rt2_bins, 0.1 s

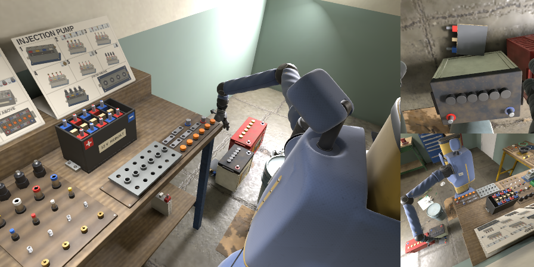R 612 -850 365, -1 0 -100, -33 -94 1, 152, tips 0 -92 176, 15 90 178, -15 90 178. Base. Camera 167 704 1565, 28 -74 -61, -91 -41 9

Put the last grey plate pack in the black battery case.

0 128 128 120 128 128 128 0 128 128 128 128 128 128 128 128 128 128 128 128
